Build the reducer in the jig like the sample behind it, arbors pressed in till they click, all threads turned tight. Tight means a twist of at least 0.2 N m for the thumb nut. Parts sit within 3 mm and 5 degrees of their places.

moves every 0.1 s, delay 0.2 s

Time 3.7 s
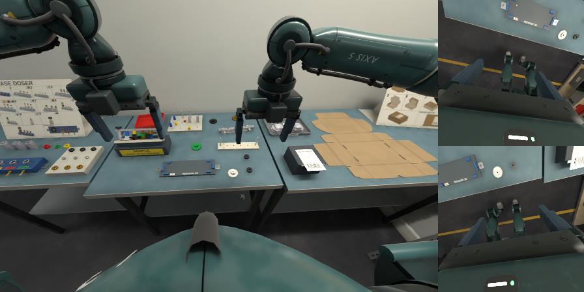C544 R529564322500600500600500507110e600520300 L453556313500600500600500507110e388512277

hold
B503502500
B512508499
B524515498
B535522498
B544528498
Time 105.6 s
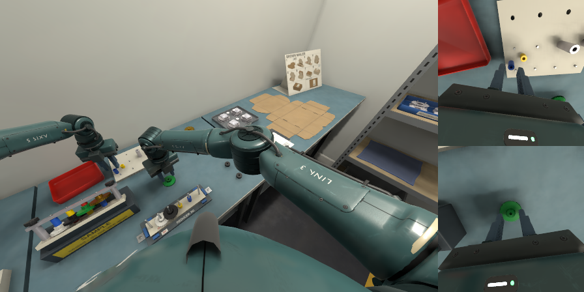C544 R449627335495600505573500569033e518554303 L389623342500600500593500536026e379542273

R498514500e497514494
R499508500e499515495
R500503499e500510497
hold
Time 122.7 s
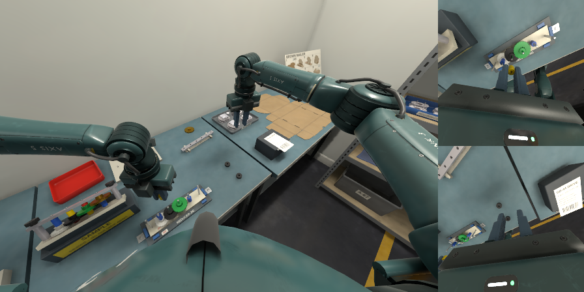C544 R523586369500600500593500536026e573537314 L459605298499600500600501493013e389532284

L500512500
hold
hold
L500500500
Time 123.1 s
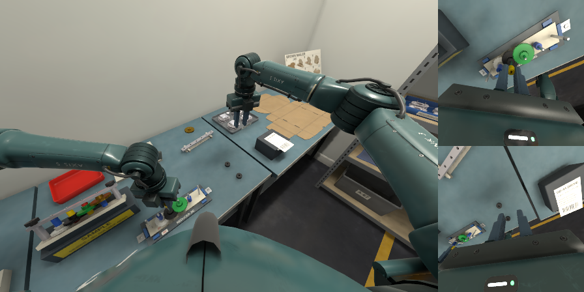C544 R523586369500600500593500536026e573537314 L459614298500600500600500492013e389536285

hold
L500503500
L500505500500501500500
L500505500500506500500
L500504501500512500500
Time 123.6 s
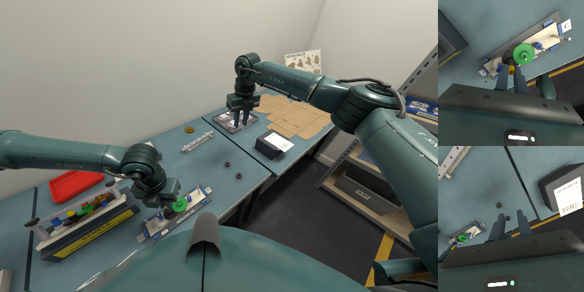C544 R523587369500600500593500536026e573537314 L459615298500600500600500492013e389536285

L500503501500516500500
L500503500500517500500
L500504500500517500500
L500505500500515500500
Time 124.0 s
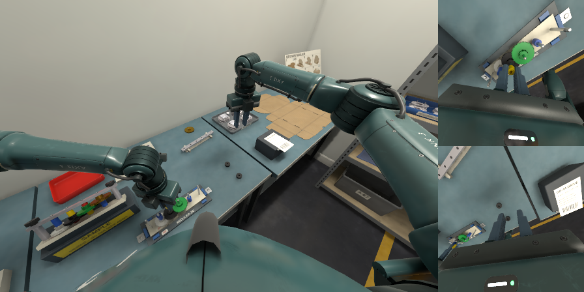C544 R523586369500600500593500536026e573537314 L460616298501600500596500472013e390536285

L500505501500509500500
L500501501500504500500
Le501495501
hold
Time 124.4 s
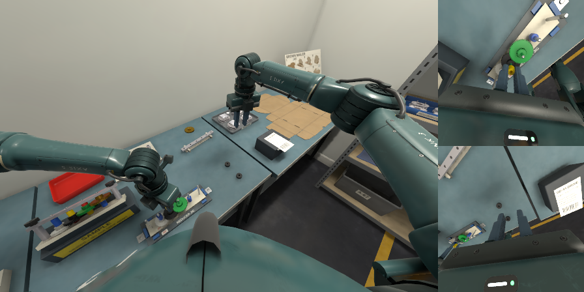C544 R523586369500600500593500536026e573537314 L460618298500600500591500458013e390537286

hold
L500508500
L500515500
L500515500
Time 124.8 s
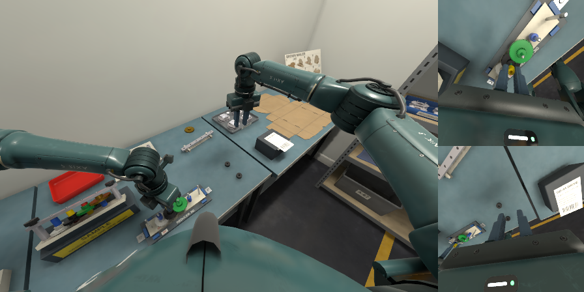C544 R523586369500600500593500536026e573537314 L460618298500600500591500458013e390536286

L500509501500500500510
L500503501500500500508
L500497500
L500485499
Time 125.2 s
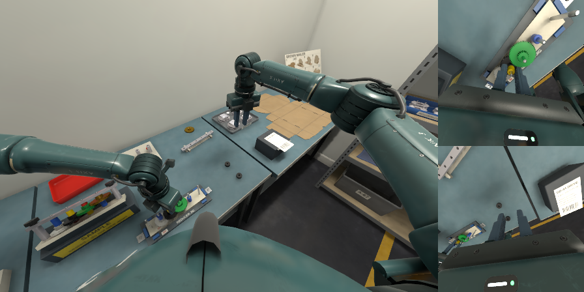C544 R523586369500600500593500536026e573537314 L460622299500600500591500458022e391538287

L500474502500499500500
L498467515500496500500
L496466529500494500500
L495469541500494500500
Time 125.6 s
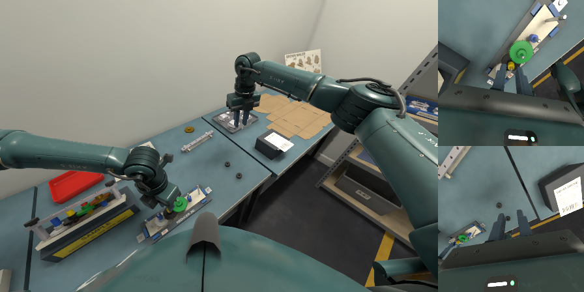C544 R523586369500600500593500536026e573537314 L459613301500600500592500460021e390534285

L494474547500495500500
L494478549500495500500
L494479549500494500500e512490509
L494480549500494500500e515489511
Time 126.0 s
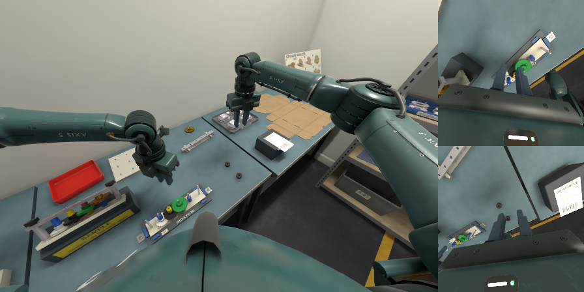C544 R523586369500600500593500536026e573537314 L457602319500600500595500468021e391529286

L494480547501494501500
L495484539501495500500
L496488528500497500500
L498494515
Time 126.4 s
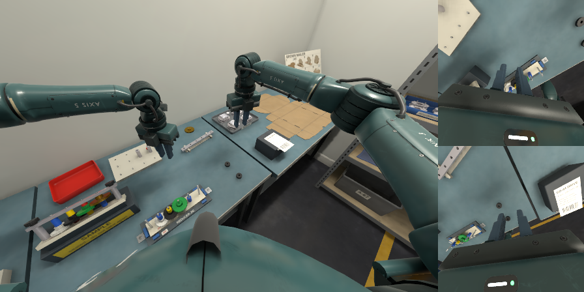C544 R523586369500600500593500536026e573537314 L454594338500600500597500476021e397526291

L500498505
hold
hold
B500499502
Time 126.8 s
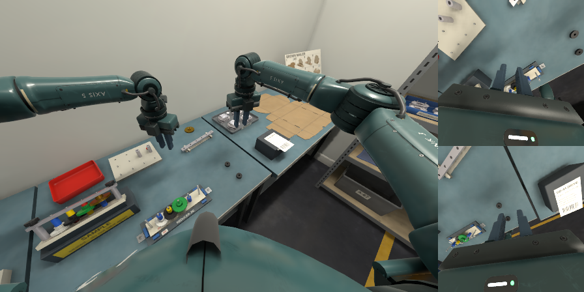C544 R523586369500600500593500536026e573537314 L454592342500600500597500477021e399526292

B500497508
B501495518
B501492528
B501490538
B501487546
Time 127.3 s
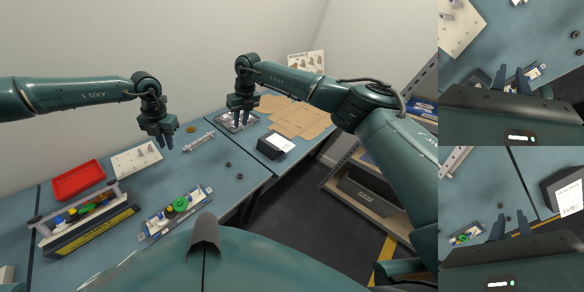C544 R523586369500600500593500536026e572537315 L454592342500600500597500477021e399526291

B502485554
B502483562
B503481568
B503479573
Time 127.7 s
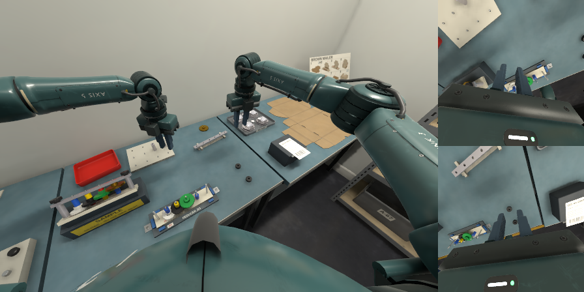C544 R523586369500600500593500536026e572537316 L454592342500600500597500477021e398526290

B503478578
B503477582
B504477584
B504477584
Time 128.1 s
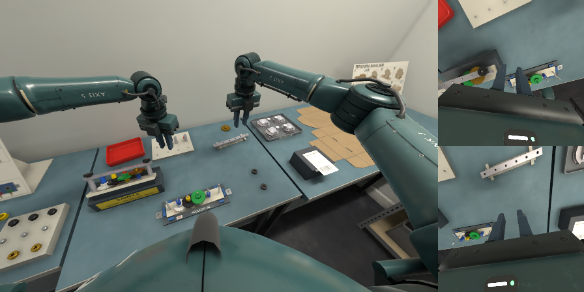C544 R523586369500600500593500536026e571537316 L454592342500600500597500477021e398526289

B504477584
B503477583
B503477581
B503479577
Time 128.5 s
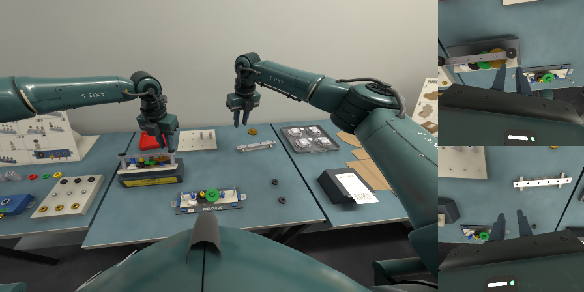C544 R523586369500600500593500536026e571537316 L454593342500600500597500477021e398526289

B503480572
B503482567
B502483560
B502485553
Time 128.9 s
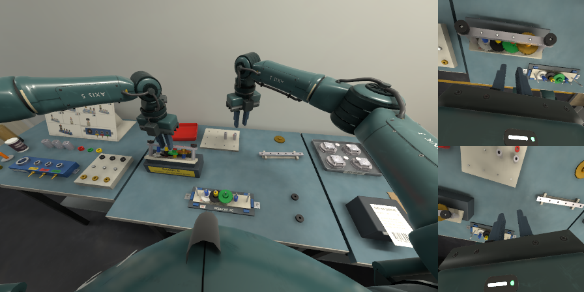C544 R523586369500600500593500536026e572537316 L454593342500600500597500477021e398526290

B501487544
B501490536
B501493526
B501496517
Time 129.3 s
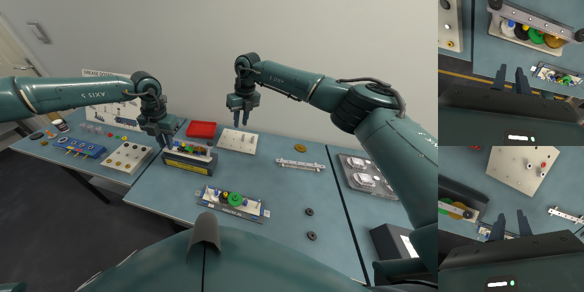C544 R523586369500600500593500536026e572537315 L454593342500600500597500477021e399526291

hold
hold
hold
R512503501500503500507 B500500501
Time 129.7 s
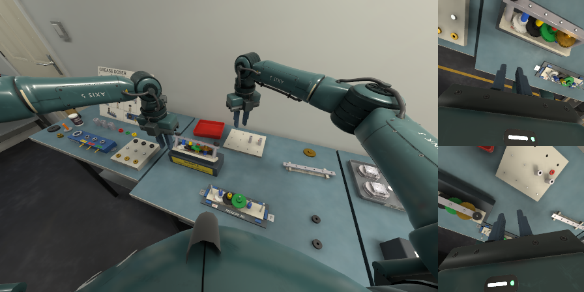C544 R523586369500600500593500536026e573537314 L454593342500600500597500477021e399526292

R526507502501506500500
R541511502501509500500
R549512502501511501500
R552513503501513501500
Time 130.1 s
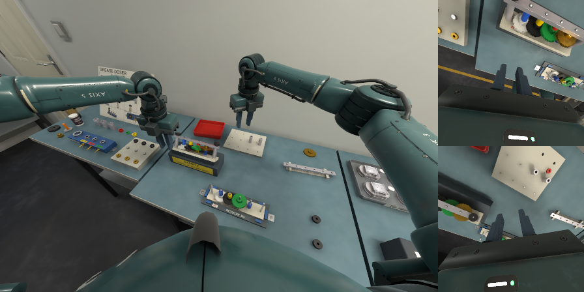C544 R530588369500600501595500531033e581538312 L454593342500600500597500477021e399526292

R552513504501513500500
R552514504501512500500
R553513504501512500500
R553514503501513500500
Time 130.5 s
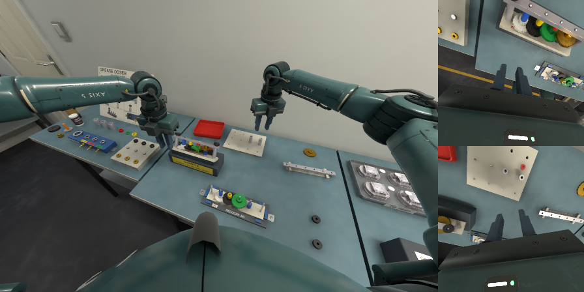C544 R551594371500600502599500513033e594541306 L454592342500600500597500477021e399526292

R553514503501513500500
R553513503501512499500
R553513503501512499500
R553513503501512500500
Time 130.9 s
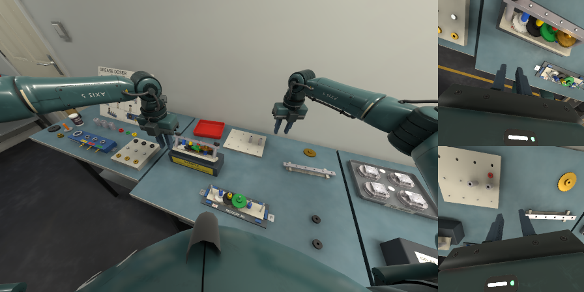C544 R573599372500600504600500495033e603543300 L454592342500600500597500477021e399526292

R553513504502512500500
R552514504502512499500
R551516503501511499500
R549520503501512499500
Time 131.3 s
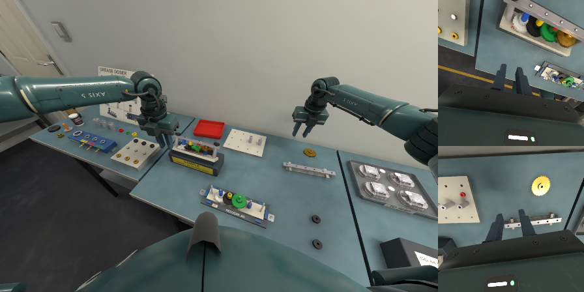C544 R595605373501600506597500477033e608545296 L454592342500600500597500477021e399526292

R543526503501513499500
R527534502501510499500
R510539500501506500500
R501534500
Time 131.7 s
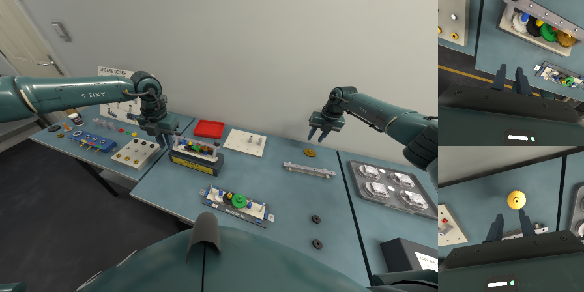C544 R615614374503600506592500461033e606550297 L454592342500600500597500477021e399526292

R500524500
R499512500
hold
hold
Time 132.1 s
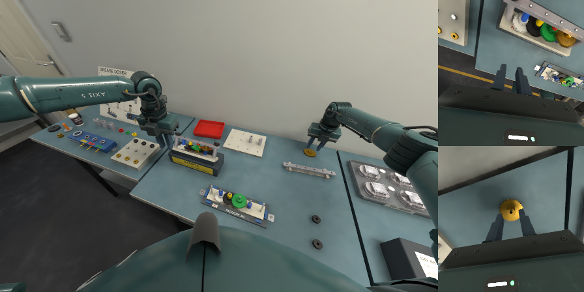C544 R616627374503600507591500458033e603555298 L454592342500600500597500477021e399526292

hold
R501506501500500499500
R501512502
R500512501
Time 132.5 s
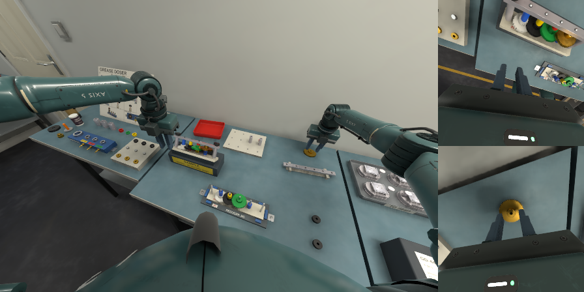C544 R616628375503600507591500458033e602555299 L454592342500600500597500477021e399526292

R500508501
hold
hold
hold
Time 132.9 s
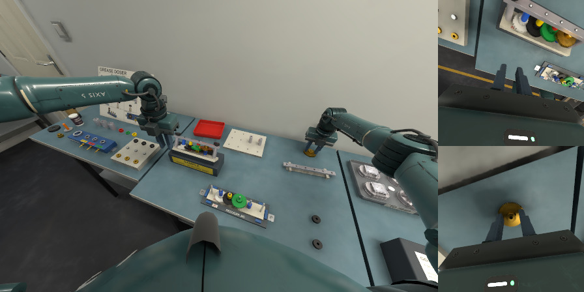C544 R616632375504600507591500458033e600557300 L454592342500600500597500477021e399526292

R501500500500500500467
hold
R500500500
hold
hold
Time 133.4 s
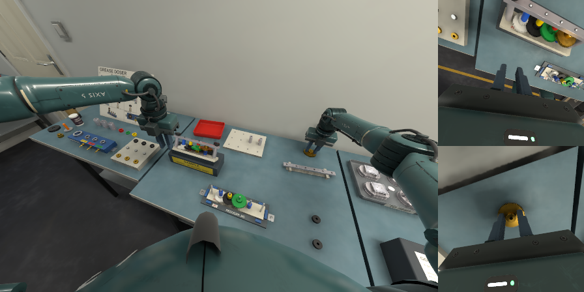C544 R616632375504600507591500458019e599557300 L454592342500600500597500477021e399526292

hold
R499493499500499500500
R496482497500497500500
R488475491500494500500
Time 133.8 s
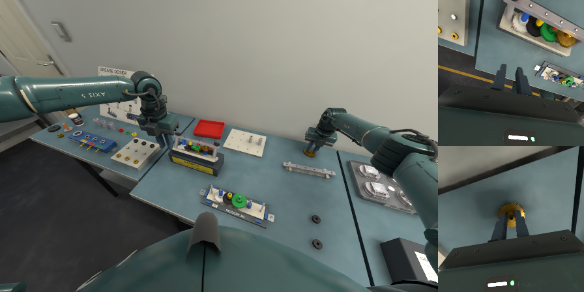C544 R616631375504600507591500458018e600557300 L454593342500600500597500477021e399526292

R478475482500493500500
R469479475500492500500
R463482470500492501500
R459485467499492501500
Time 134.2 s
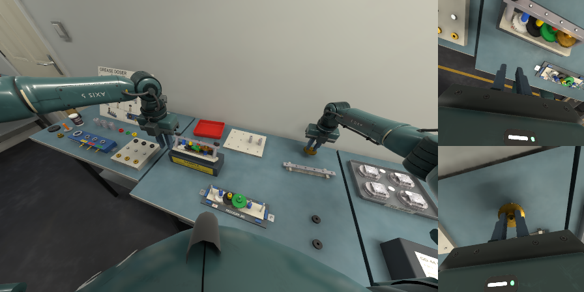C544 R608621369504600508594499467018e612551291 L454592342500600500597500477021e399526292

R458485466499492501500
R457485466500491501500
R457485467500490501500
R458486467499490500500e506492493
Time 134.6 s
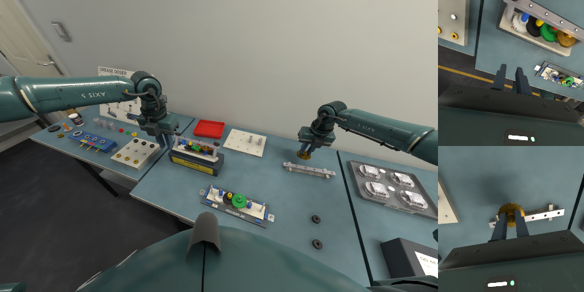C544 R591615355502600509598500479018e620548283 L454593342500600500597500477021e399526292

R457486467499491500500
R457486466499491500500
R457485466499491501500
R457485467500490501500
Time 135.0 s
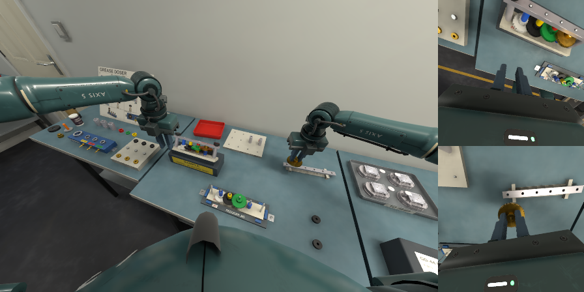C544 R573609341502600508600499492018e622546281 L454593342500600500597500477021e399526292

R457485467500490501500
R458486466499491500500
R458486466499491500500
R458486467500491500500e484496520
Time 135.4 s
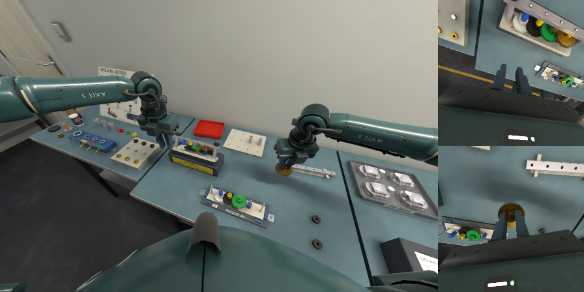C544 R556603327500600508600499506018e620545284 L454593342500600500597500477021e399526292

R458485467500491500500
R458487466499491500500
R458494466499490501500
R463504470500490501500
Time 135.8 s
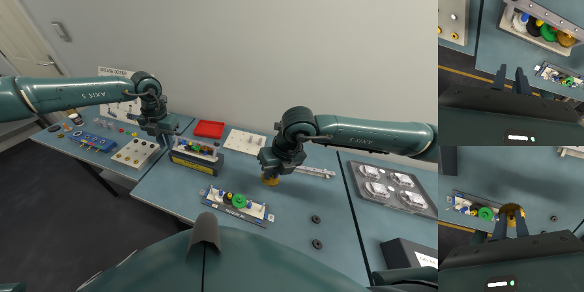C544 R538598313499600508598499519018e612544293 L454593342500600500597500477021e399526292

R477523481500492500500
R491537493
R499535499499498501500
R501523500
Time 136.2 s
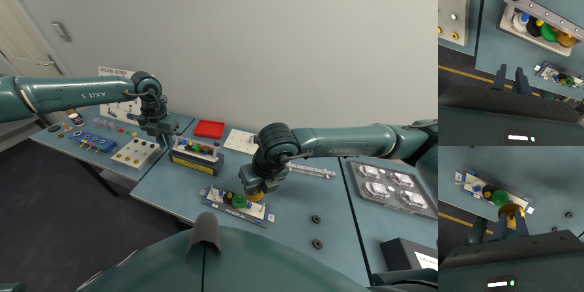C544 R528606305499600508596499529018e603550299 L454593342500600500597500477021e399526292

R501511500
hold
hold
hold
